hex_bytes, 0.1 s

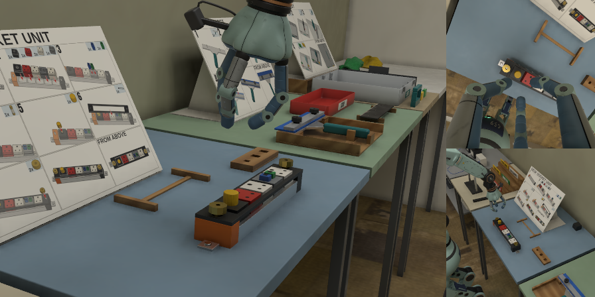R 29 167 792, -20 97 10, 45 0 89, 36, tips 0 -25 147, 23 14 147, -22 13 147. Base. Camera 1145, 2 26 96, 100 -6 0

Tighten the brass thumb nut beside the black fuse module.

7F28587DB7E784A652C11800800800800800800800800800800800800
